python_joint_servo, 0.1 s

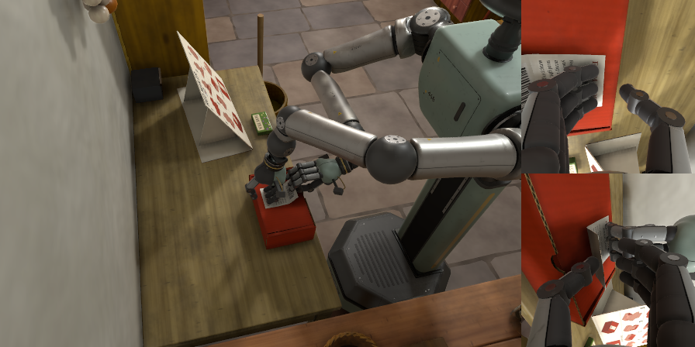R joints 63 23 -98 120 -48 -101 146, 526 -17 956, 93 0 -37, 37 -1 93, 19, tips 0 -19 146, 23 20 146, 0 17 145, -23 21 146. L joints 99 1 -114 72 -66 4 -18, 628 -17 941, 21 -1 -98, 98 0 21, 25, tips 0 23 145, 23 -20 146, 0 -20 146, -23 -20 146. Torso joints 767. Base. Camera 806 659 1961, -15 -59 -79, -97 24 1
right.servo_j([1.102, 0.396, -1.715, 2.086, -0.841, -1.767, 2.547])
right.gripper.move(0.019)
right.move_thumb(0.000, -0.019, 0.146)
right.move_index(0.023, 0.020, 0.146)
right.move_middle(0.000, 0.017, 0.145)
right.move_ring(-0.023, 0.021, 0.146)
left.servo_j([1.733, 0.025, -1.981, 1.253, -1.155, 0.076, -0.318])
left.gripper.move(0.025)
left.move_thumb(0.000, 0.023, 0.145)
left.move_index(0.023, -0.020, 0.146)
left.move_middle(0.000, -0.020, 0.146)
left.move_ring(-0.023, -0.020, 0.146)
torso.move(0.767)
base.move(0.000, 0.000, 0.000)

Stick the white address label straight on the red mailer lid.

right.servo_j([1.103, 0.397, -1.713, 2.085, -0.841, -1.764, 2.545])
right.gripper.move(0.016)
right.move_thumb(0.000, -0.012, 0.147)
right.move_index(0.023, 0.021, 0.146)
right.move_middle(0.000, 0.020, 0.145)
right.move_ring(-0.023, 0.020, 0.146)
left.servo_j([1.718, 0.023, -1.990, 1.252, -1.143, 0.065, -0.318])
left.gripper.move(0.035)
left.move_index(0.023, -0.030, 0.149)
left.move_middle(0.000, -0.029, 0.149)
left.move_ring(-0.023, -0.030, 0.149)
